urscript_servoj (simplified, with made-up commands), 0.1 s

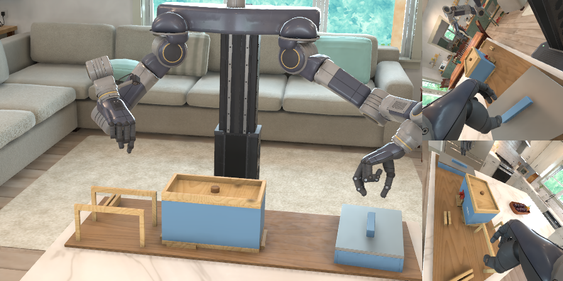R joints 64 45 -51 109 67 -98 -26, 438 -252 217, 1 1 -100, 70 72 1, 17, tips 15 25 125, 15 69 126, 6 44 74, -10 41 66, -22 39 60. L joints 66 67 -59 53 93 -102 -114, 486 446 160, 24 -2 -97, 8 100 0, 34, tips 14 -22 125, 24 -71 125, 6 -71 126, -10 -40 66, -21 -39 59. Torso joints 733. Base. Camera 2057 288 792, -94 -17 -31, -18 98 1
right: servoj([1.1235, 0.7855, -0.8821, 1.8985, 1.1701, -1.7114, -0.4597])
right: rq_move(210)
right: set_thumb([0.015, 0.025, 0.125])
right: set_index([0.015, 0.069, 0.126])
right: set_middle([0.006, 0.044, 0.074])
right: set_ring([-0.010, 0.041, 0.066])
right: set_little([-0.022, 0.039, 0.060])
left: servoj([1.1436, 1.1712, -1.0335, 0.9170, 1.6195, -1.7732, -1.9974])
left: rq_move(164)
left: set_thumb([0.014, -0.022, 0.125])
left: set_index([0.024, -0.071, 0.125])
left: set_middle([0.006, -0.071, 0.126])
left: set_ring([-0.010, -0.040, 0.066])
left: set_little([-0.021, -0.039, 0.059])
set_torso([0.733])
set_base([0.000, 0.000, 0.0000])

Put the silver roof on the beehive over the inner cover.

right: servoj([1.1230, 0.7867, -0.8814, 1.8981, 1.1708, -1.7120, -0.4592])
right: set_ring([-0.010, 0.041, 0.065])
right: set_little([-0.021, 0.039, 0.059])
left: servoj([1.1359, 1.1202, -1.0605, 0.8641, 1.5816, -1.7215, -2.0747])
left: set_thumb([0.015, -0.022, 0.125])
left: set_index([0.024, -0.072, 0.125])
left: set_ring([-0.010, -0.041, 0.066])
set_base([0.000, 0.000, 0.0001])
